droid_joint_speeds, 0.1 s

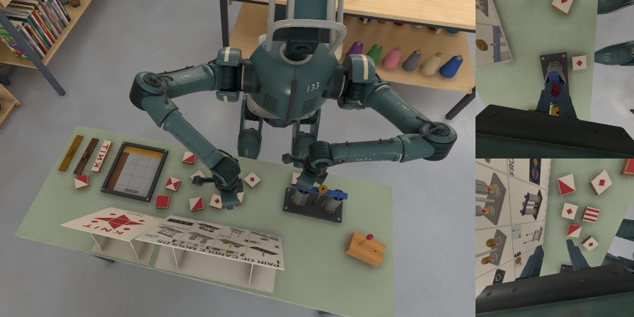R joints 127 37 -126 105 -64 73 130, 443 -177 974, 0 0 -100, -97 -26 0, 46. L joints 108 30 -99 117 104 -83 147, 364 74 958, 0 0 -100, -89 46 0, 14. Torso joints 340. Base. Camera 774 -107 1890, -46 -5 -88, -9 100 -1

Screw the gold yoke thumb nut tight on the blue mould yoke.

[0.00, 0.00, 0.00, 0.00, 0.00, 0.00, 0.00, 0.59, -0.05, 0.00, -0.04, 0.02, -0.07, 0.04, 0.02, 1.00, 0.000, 0.000, 0.000, 0.00]
